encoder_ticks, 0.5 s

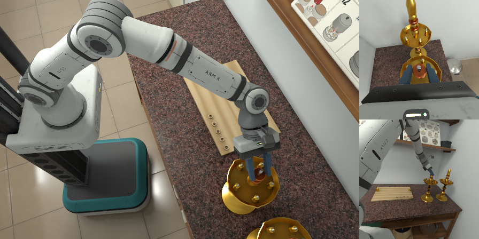R joints 17 39 84 -52 48 -86, 679 -321 305, 14 -65 -74, -98 -22 1, 37. Torso joints 605. Base. Camera 456 -515 1060, 2 45 -89, 100 -8 -2
2237,2495,3000,1451,2589,1074,37,605,0,0,2048

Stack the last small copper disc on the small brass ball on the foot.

2237,2496,3000,1451,2589,1075,48,605,0,0,2048
